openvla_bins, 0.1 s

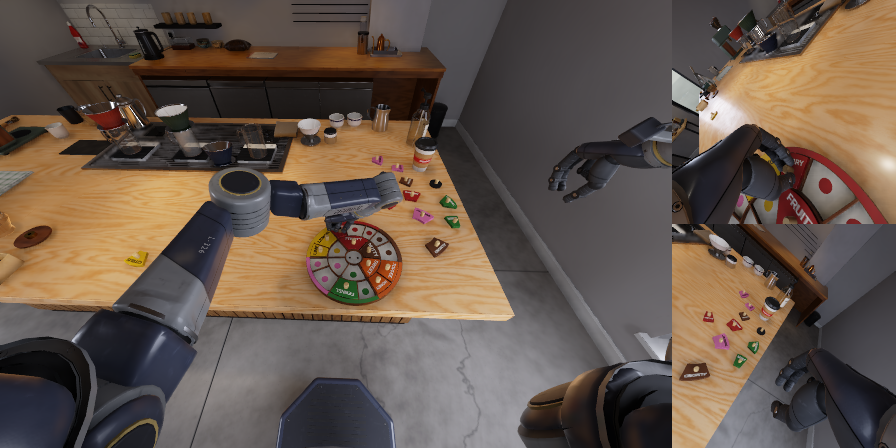R 476 -70 467, 0 65 76, 3 -76 65, 20, tips 15 29 124, 24 64 125, 6 64 125, -10 40 66, -21 39 60. L 14 13 705, 0 65 76, 90 33 -28, 7, tips 15 -35 125, 23 -57 125, 6 -58 125, -10 -40 65, -22 -39 59. Base. Camera 1532, 0 -65 -76

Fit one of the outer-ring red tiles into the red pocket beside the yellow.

128 128 128 128 128 128 53 128 128 128 128 128 128 128 128 128 128 128 128 128 128 128 128 129 129 128 128 128 13 128 128 128 128 128 128 128 128 128 128 128 128 128 128 128 128 128 128
